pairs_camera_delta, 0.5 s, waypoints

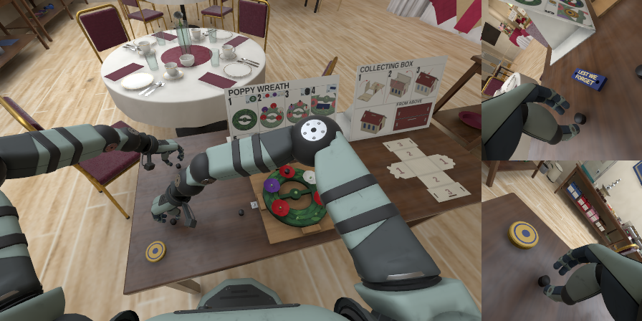R -215 174 577, 0 63 78, -100 5 -4, 27, tips 12 19 105, 20 59 105, 5 59 105, -8 34 56. L -248 0 714, 0 61 79, -70 56 -44, 27, tips 13 -20 105, 20 -59 105, 5 -59 105, -8 -34 55. Base. Camera 604, 0 -62 -79

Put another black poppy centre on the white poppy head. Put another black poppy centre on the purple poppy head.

R: position x=-3 y=+1 z=+0 rotation rx=-0.1 ry=-0.4 rz=-0.4 grip=-1 thumb thumb_x=+0 thumb_y=+0 thumb_z=+0 index index_x=+0 index_y=-1 index_z=+0 middle middle_x=+0 middle_y=-1 middle_z=+0 ring ring_x=+0 ring_y=+0 ring_z=+0 | L: position x=+1 y=+0 z=+0 thumb thumb_x=+0 thumb_y=-1 thumb_z=+0 index index_x=+0 index_y=+0 index_z=+0 middle middle_x=+0 middle_y=+0 middle_z=+0 ring ring_x=+0 ring_y=+0 ring_z=-1 | base forward=+0 left=+0 turn_left=+0.0
